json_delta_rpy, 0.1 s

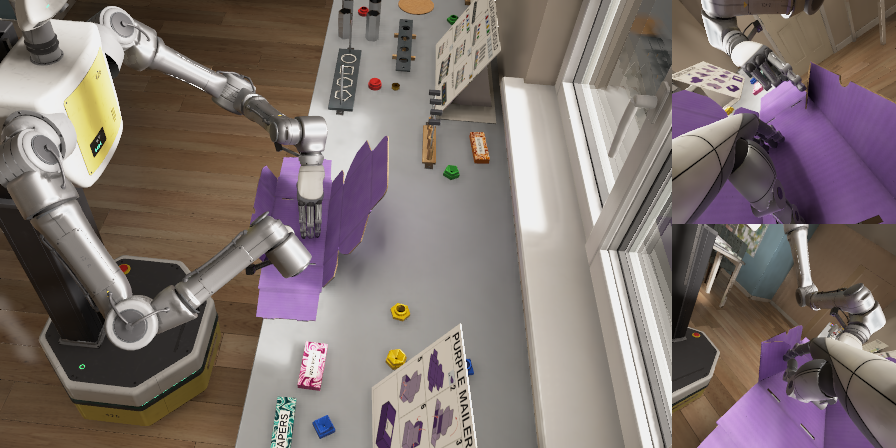R 553 -136 823, -6 18 -98, -31 93 19, 0, tips 27 86 102, 30 120 131, 5 43 71, -11 41 64. L 603 36 797, 1 -2 -100, -15 99 -2, 104, tips 9 10 133, 25 -113 135, 6 -113 135, -11 -113 131. Base. Camera 784 -1111 2056, -6 67 -74, 99 11 2

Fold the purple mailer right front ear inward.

{"right": {"position": {"x": -2.0, "y": 2.2, "z": -0.1}, "rotation": {"roll": -1.3, "pitch": -0.2, "yaw": 1.6}}}
